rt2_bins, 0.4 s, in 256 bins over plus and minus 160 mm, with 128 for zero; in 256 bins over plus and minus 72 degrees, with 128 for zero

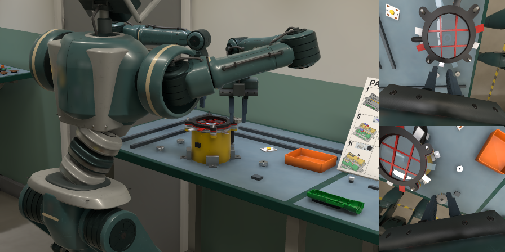R 388 -174 161, 1 0 -100, 61 -80 0, 24. L 444 21 160, 0 1 -100, -96 29 0, 22. Base. Camera -1089 -1207 659, 74 61 -28, 64 -77 1

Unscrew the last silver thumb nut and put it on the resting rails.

0 131 119 126 128 128 60 221 128 128 128 128 128 128 204 128 128 128
